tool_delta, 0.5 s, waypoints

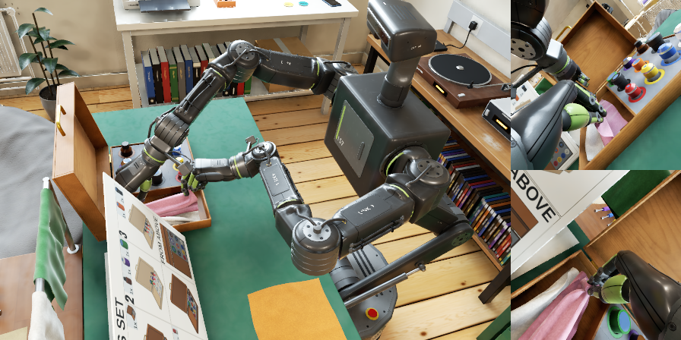R -239 804 691, -8 100 3, -80 -5 -59, 0, tips 14 41 125, 25 49 125, 5 48 126, -10 43 56, -22 42 51. L -109 797 741, -50 85 -15, 86 50 -1, 0, tips 15 -45 125, 26 -50 126, 6 -52 128, -10 -42 56, -22 -42 51. Base. Camera 1635, 5 69 72, 100 -8 0

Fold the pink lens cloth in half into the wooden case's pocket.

R487494517503493497500t502518494i497492497m500493496r500500500l500500500 L520503514498501500500t502483494i495510497m500512494r500500500l500500500
